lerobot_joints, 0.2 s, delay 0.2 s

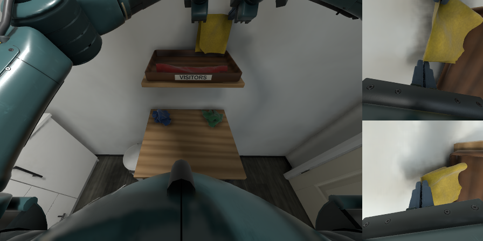R joints 115 35 -95 76 -111 57 138, 697 -187 526, 86 8 -51, -51 0 -86, 2. L joints 110 -4 -87 49 58 -65 -32, 696 -63 528, 86 -9 -50, -51 -1 -86, 2. Torso joints 430. Base. Head 0 48. Camera 109 0 596, 67 0 -74, 0 -100 0
{"right_j1.pos": 114.7, "right_j2.pos": 34.6, "right_j3.pos": -95.0, "right_j4.pos": 76.3, "right_j5.pos": -111.0, "right_j6.pos": 56.9, "right_j7.pos": 137.9, "right_grip.pos": 2, "left_j1.pos": 110.4, "left_j2.pos": -4.4, "left_j3.pos": -86.7, "left_j4.pos": 48.9, "left_j5.pos": 58.1, "left_j6.pos": -65.3, "left_j7.pos": -32.2, "left_grip.pos": 2, "t1.pos": 429.9, "forward.pos": 0.0, "left.pos": 0.0, "turn_left.pos": 0.0, "pan.pos": 0.1, "tilt.pos": 48.0}

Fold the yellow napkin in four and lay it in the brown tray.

{"right_j1.pos": 114.1, "right_j2.pos": 34.4, "right_j3.pos": -95.0, "right_j4.pos": 75.8, "right_j5.pos": -111.6, "right_j6.pos": 56.0, "right_j7.pos": 137.9, "right_grip.pos": 3, "left_j1.pos": 109.9, "left_j2.pos": -4.9, "left_j3.pos": -86.8, "left_j4.pos": 47.7, "left_j5.pos": 57.9, "left_j6.pos": -64.5, "left_j7.pos": -32.7, "left_grip.pos": 3, "t1.pos": 429.9, "forward.pos": -0.2, "left.pos": -0.1, "turn_left.pos": 0.0, "pan.pos": 0.2, "tilt.pos": 47.9}
